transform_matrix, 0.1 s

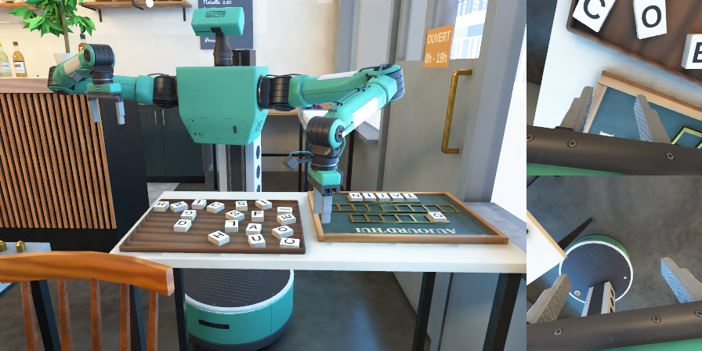R 387 -299 255, 0 0 -100, -18 -98 0, 110. L 587 457 70, 0 0 -100, -91 -42 -1, 51. Base. Camera 1423 530 429, -92 -25 -30, -26 97 -1
right matrix: 0.983 -0.184 0.000 0.387 -0.184 -0.983 0.001 -0.299 0.000 -0.001 -1.000 0.255; gripper: 0.110
left matrix: 0.420 -0.907 0.004 0.587 -0.907 -0.420 0.005 0.457 -0.003 -0.006 -1.000 0.070; gripper: 0.051
base: 0.000 0.000 0.000

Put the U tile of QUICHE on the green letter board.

right matrix: 0.983 -0.184 0.000 0.387 -0.184 -0.983 0.003 -0.299 -0.001 -0.003 -1.000 0.255
left matrix: 0.452 -0.892 0.011 0.615 -0.892 -0.452 0.004 0.405 0.001 -0.012 -1.000 0.070
